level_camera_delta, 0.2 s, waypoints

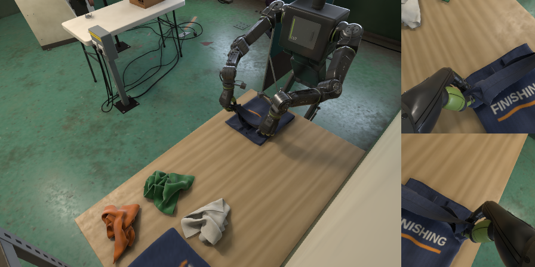R 145 955 1006, 48 84 24, -62 52 -58, 0, tips 16 38 126, 21 53 126, 9 53 127, -12 47 122, -27 49 109. L 294 953 846, 27 85 46, 63 -51 59, 0, tips 16 -37 125, 21 -53 126, 6 -52 127, -12 -47 122, -27 -49 109. Base. Camera 1849, -3 76 65, 100 5 0

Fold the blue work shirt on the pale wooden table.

R490521490500500501500t504539480i498479490m496485492r500500500l500500500 L490522490499500501499t504464482i498520491m499512494r500500500l500499500 B500500500
